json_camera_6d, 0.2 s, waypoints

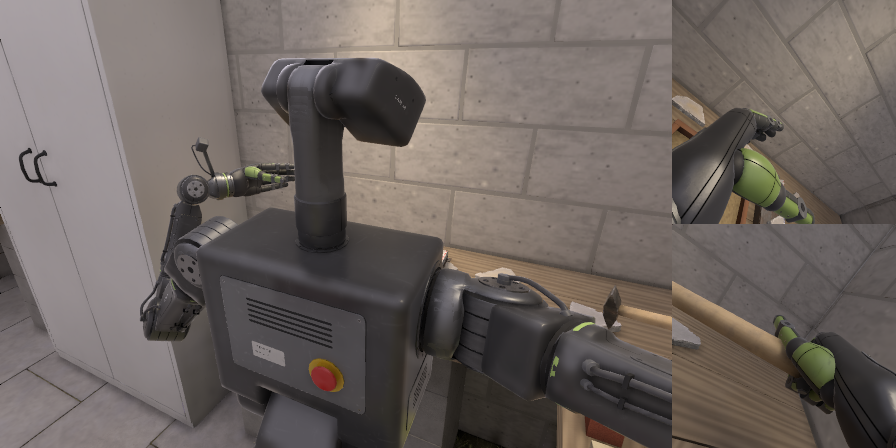R 655 217 614, 30 54 79, 46 -81 37, 0, tips 66 96 77, 21 34 65, 6 35 56, -11 33 52, -28 41 69. L -123 -124 975, 99 3 -11, -11 35 -93, 96, tips 15 12 123, 21 -106 124, 4 -106 125, -13 -107 122, -28 -104 102. Base. Camera 603, -2 -91 -41
{"right": {"position": [0.655, 0.217, 0.614], "rotation": [-0.835, -0.252, 0.489, 0.461, -0.805, 0.372], "gripper": 0.000, "thumb": [0.066, 0.096, 0.077], "index": [0.021, 0.034, 0.065], "middle": [0.006, 0.035, 0.056], "ring": [-0.011, 0.033, 0.052], "little": [-0.028, 0.041, 0.069]}, "left": {"position": [-0.123, -0.124, 0.975], "rotation": [-0.014, -0.935, -0.355, -0.112, 0.354, -0.928], "gripper": 0.096, "thumb": [0.015, 0.012, 0.123], "index": [0.021, -0.106, 0.124], "middle": [0.004, -0.106, 0.125], "ring": [-0.013, -0.107, 0.122], "little": [-0.028, -0.104, 0.102]}, "base": [0.000, 0.000, 0.000]}

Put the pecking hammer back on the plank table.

{"right": {"position": [0.665, 0.220, 0.606], "rotation": [-0.830, -0.261, 0.492, 0.466, -0.810, 0.356], "gripper": 0.000, "thumb": [0.065, 0.096, 0.079], "index": [0.022, 0.035, 0.062], "middle": [0.006, 0.037, 0.056], "ring": [-0.011, 0.034, 0.049], "little": [-0.028, 0.042, 0.067]}, "left": {"position": [-0.123, -0.124, 0.974], "rotation": [-0.013, -0.936, -0.353, -0.112, 0.352, -0.929], "gripper": 0.096, "thumb": [0.015, 0.012, 0.123], "index": [0.021, -0.106, 0.124], "middle": [0.004, -0.106, 0.125], "ring": [-0.013, -0.107, 0.122], "little": [-0.028, -0.104, 0.102]}, "base": [0.000, 0.000, 0.000]}
